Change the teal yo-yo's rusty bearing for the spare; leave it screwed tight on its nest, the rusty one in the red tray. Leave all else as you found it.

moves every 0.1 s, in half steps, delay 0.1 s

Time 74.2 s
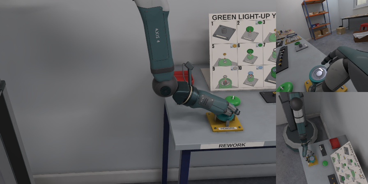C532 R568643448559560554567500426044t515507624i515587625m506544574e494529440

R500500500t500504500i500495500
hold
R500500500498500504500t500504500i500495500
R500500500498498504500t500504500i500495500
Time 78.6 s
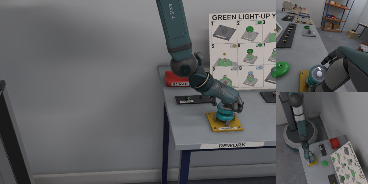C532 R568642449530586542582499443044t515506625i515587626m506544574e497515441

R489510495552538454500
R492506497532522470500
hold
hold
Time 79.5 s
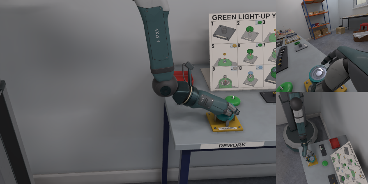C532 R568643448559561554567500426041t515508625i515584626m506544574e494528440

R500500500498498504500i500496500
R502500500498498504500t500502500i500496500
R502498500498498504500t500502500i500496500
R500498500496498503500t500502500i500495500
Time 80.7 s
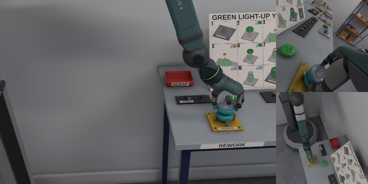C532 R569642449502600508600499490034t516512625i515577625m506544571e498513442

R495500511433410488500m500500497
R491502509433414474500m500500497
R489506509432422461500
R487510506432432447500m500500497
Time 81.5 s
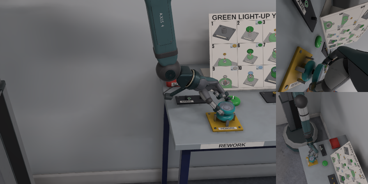C532 R568643450563560451562500579034t517512625i515577625m507544564e495522449

hold
Rt498506499i501492499
R500500498502502502500t500500501i500499500m500499501
Rt500498500i500502500
R500498498505504507500t500496500i500504500
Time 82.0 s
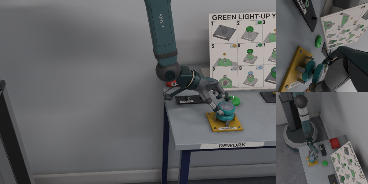C532 R568643450562561451562500578036t517511625i515578625m507544563e495523449

R504496499523518525500t499493500i500509500m500500503
R510492497541534543500t499495500m500500506
R511490495549546544500t499499500i500505500m500499507
R509492495552554539500i500501500m500500506
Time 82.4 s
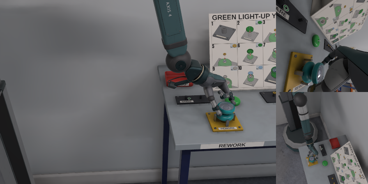C532 R568642449534585460578499562045t516505625i515587625m507543569e498514448

R509494495552560533500m500500504
R509496495551564524500m500500503
R505498493550566516500
R503498492549568508500
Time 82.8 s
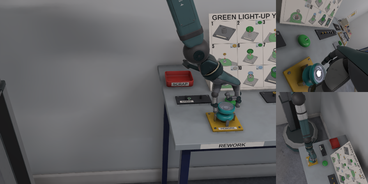C532 R569642449503599488598499519044t515506625i515587625m507543574e498512445

R501500490550570502500
R497502490551568496500
R495502491550566488500
R493502491551564480500
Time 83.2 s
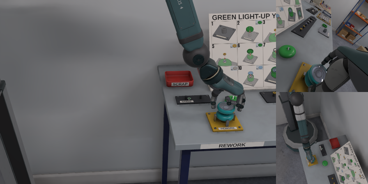C532 R569642449506598520596500473044t515506625i515587625m507543574e498512442

R491506493554560472500
R491506493553554466500
R491508495554546458500
R490510497550536454500
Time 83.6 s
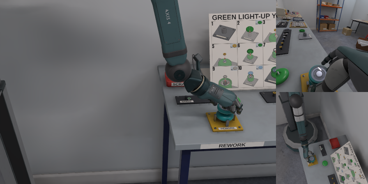C532 R568642448541578547576500435044t515506625i515587625m507543574e497518441

R492506497532520470500
R496502498
hold
hold
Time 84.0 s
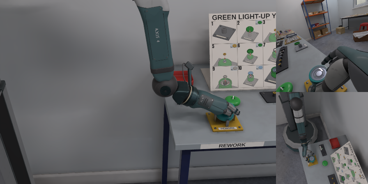C532 R568643448559560554567500426044t515506625i515587625m507543574e494529440

Rt500504500i501495500
R500498500498498502500
R502498500496498503500t500504500i500495500
R502500500496498503500t500504500i500495500
R500500500496498503500i500495500
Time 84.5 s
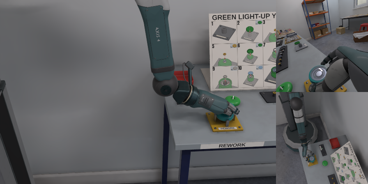C532 R568643448558561553568500426038t515510625i515583625m507543574e494528440

R500498500496498503500t500499500i500495500
R500498500498498504500t500499500i500499500
R502498502493494507500t500505500i500495500m500500499
R507496505466476528500t500511499i501490499m500500497
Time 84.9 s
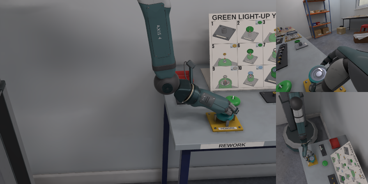C532 R568643448555565553569500428036t515510625i515579626m507543574e495525440

R511492505442454547500t500514499i501487498
R511490507432436546500t500512499m500500497
R511494509431424536500t500514499i501486498m500500497
R507494511431416524500t500514498m500500497
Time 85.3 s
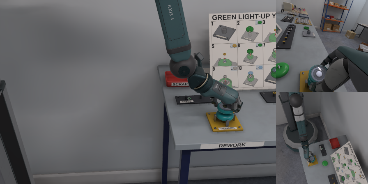C532 R569642449516594531591498459033t516512625i515577625m507543570e498513442

R502496512432412512500m500500497
R499500512434410498500m500500497
R497500512433410488500
R493504509432414476500t498514499i502486498m500500497
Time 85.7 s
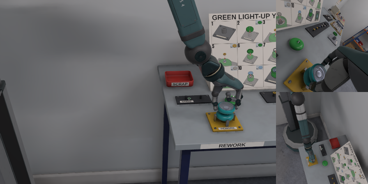C532 R569642449503599490599498516033t517512624i515577625m507543567e498512445

R489506509432422461500
R487510504432432447500
R487512504437446440500t497514499m500501498
R490508503461470459500
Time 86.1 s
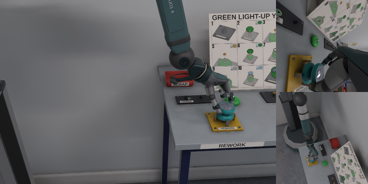C532 R568643450551572453568499573033t517512625i516577625m507543564e496520449

R496502500486490484500
hold
R500500498500500498500
Rt499510499i501489499m500501500
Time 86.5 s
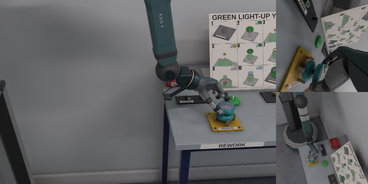C532 R568643450563560451561500579033t516513625i516578625m507544563e495523449

R500500498502502500500t499503500i500496500m500501500
Rt500499500i500501500m500499500
R502498498502502502500t500497500i500503500m500499500
R502498498507504507500t500495500i500504500
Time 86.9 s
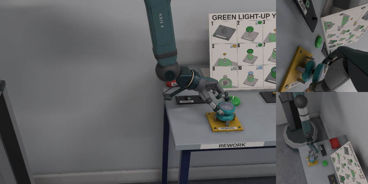C532 R568643450563560451562500579035t516512625i515579626m507545563e495523449

R506496497523518523500t499493500i500508500m500499505
R508494497541534541500t499496500i500506500m500498507
R510492497551546547500t500499500m500499507
R511492495551554541500t500501500m500501506
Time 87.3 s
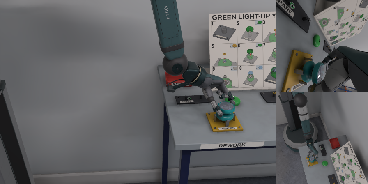C532 R568643449539581457575499566044t515506625i515587626m507542568e497514448

R509492495551560530500m500501505
R507494493551564524500
R505498493550568516500
R503500492551570508500
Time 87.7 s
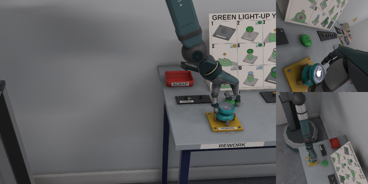C532 R569642449508598480595499532044t516506625i515587626m507543574e498512445

R499500492550570502500
R497500490549568496500
R495502489550566488500
R493504491551564480500
